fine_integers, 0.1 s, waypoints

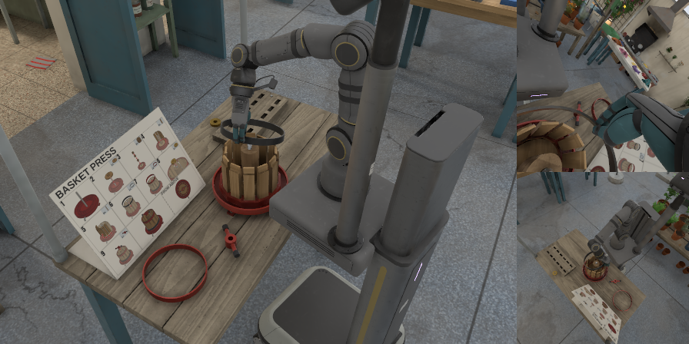R 311 145 280, 2 -3 -100, -49 87 -4, 0, tips 14 35 103, 16 46 103, 4 47 103. Base. Camera -390 820 1108, 49 -52 -70, -73 -69 0
31132,14520,27980,-7933,30217,-511,0,1375,3506,10253,1585,4554,10338,449,4735,10340,0,0,0

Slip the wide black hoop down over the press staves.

30821,15103,24506,-8545,29703,-1946,0,1758,6404,8452,1667,2870,9457,450,3790,9971,15,95,0
